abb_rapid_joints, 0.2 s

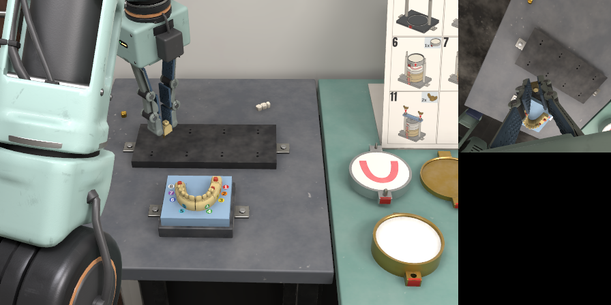R joints 3 34 20 103 -15 46 -37, 514 98 100, 0 0 -100, 87 -50 1, 15. Torso joints 402. Base. Camera -218 -236 701, 73 23 -65, 27 -96 -3
MoveAbsJ [3.5,33.7,19.5,102.7,-15.2,45.9,-36.7], vmax, fine, tool0;
g_MoveTo 15.3;
Set_torso [402.2];
Set_base [0.0,0.0,0.0];

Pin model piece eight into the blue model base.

MoveAbsJ [2.5,30.0,15.5,108.4,-11.5,43.5,-23.4], vmax, fine, tool0;
g_MoveTo 8.7;
Set_base [-0.2,0.0,0.0];
